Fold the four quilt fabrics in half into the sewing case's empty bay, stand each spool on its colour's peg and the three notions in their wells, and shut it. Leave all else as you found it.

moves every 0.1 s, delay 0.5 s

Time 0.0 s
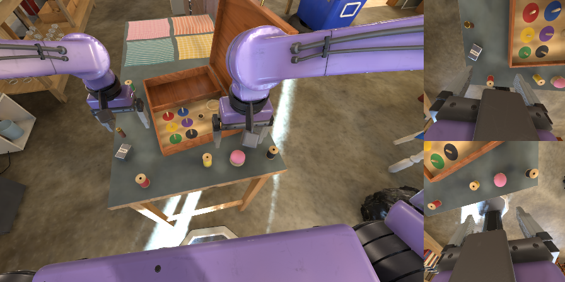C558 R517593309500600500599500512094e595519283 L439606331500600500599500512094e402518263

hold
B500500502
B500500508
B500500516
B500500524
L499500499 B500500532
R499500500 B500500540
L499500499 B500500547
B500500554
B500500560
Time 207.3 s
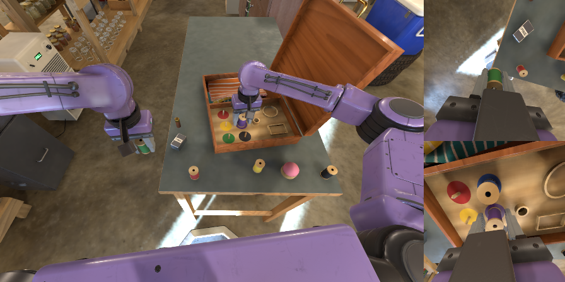C558 R531636360500600500599500513047e597575309 L454609313500600500599500512030e393526263

R535490452 L533503515
R535492450 L533503515
R535493450 L533503515
R537493451 L534503516e530504521
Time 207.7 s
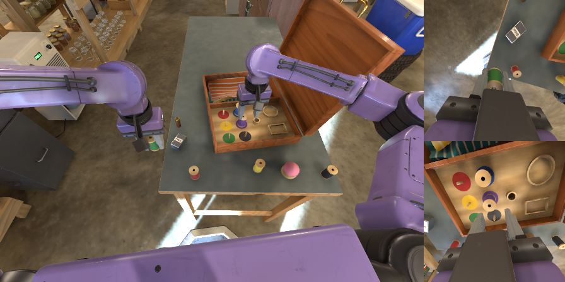C558 R535622355500600500599500512047e602568306 L461609316500600500599500513030e398524267

R540495454 L536505516e531506522
R543496458 L538507517e533508522
R547498463 L540508518e536509522
R551500468 L542510519e539511521
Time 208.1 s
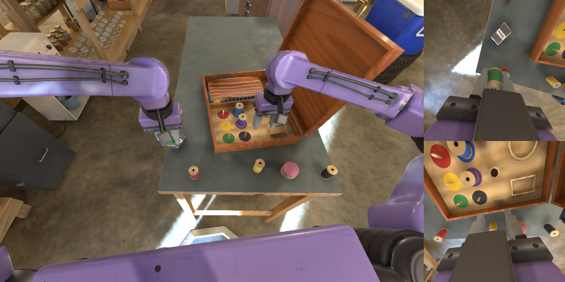C558 R546619339500600501599500512047e615566295 L472610321500600500599500513030e408523275

R554502473 L544511519e541514521
R556503477 L545512519e542516520
R557503479 L546512519e542519518
R558504480 L545513520e543521516
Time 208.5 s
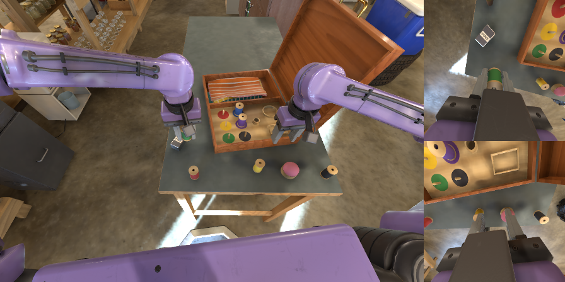C558 R559617325500600501599500512047e626568278 L483612327500600500599500513030e418524282

R558506480 L545514520e543524515
R556511481 L543517520
R545523484 L535523518
R532535488 L525530516
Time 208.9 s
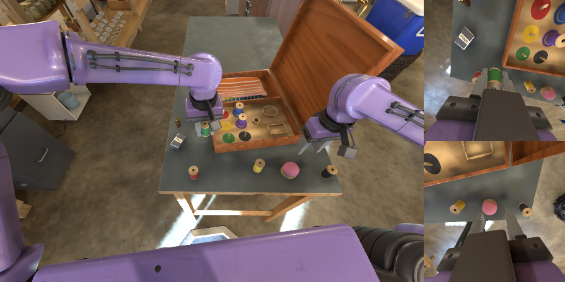C558 R576617316499600501599500513047e633572258 L497615333500600500599500513030e431529289

R517538493 L514530512
R507533497 L506525509
R502521499 L501515505
hold
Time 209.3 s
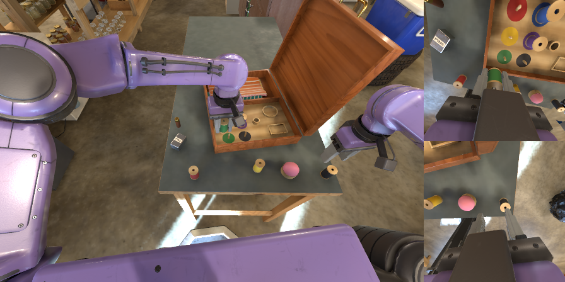C558 R594619310499600500599501513047e633577239 L512620339500600499599500513030e445536294

hold
L499500500
hold
hold
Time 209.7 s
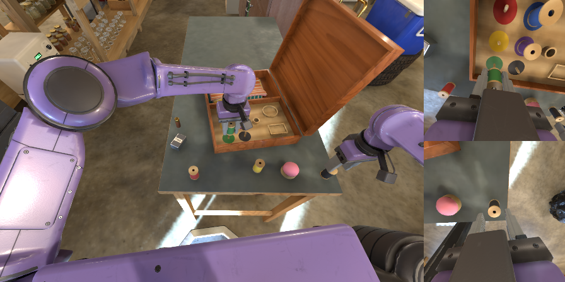C558 R600631308500600500599500512047e632580230 L517629343500600500599500513030e453544296

hold
R500500500
R499502500 L500501501
R499503500500499500500
R499505500 L499503501
R499506500 L499504501
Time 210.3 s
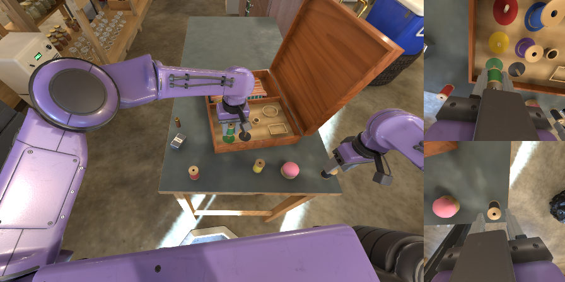C558 R600632308500600500599500513047e632580230 L517630343500600500599500513030e454545297

R499507500 L499505500
R500507500 L500505500
R500507500 L500505500
R500507500 L500506500
R500508500 L500506500
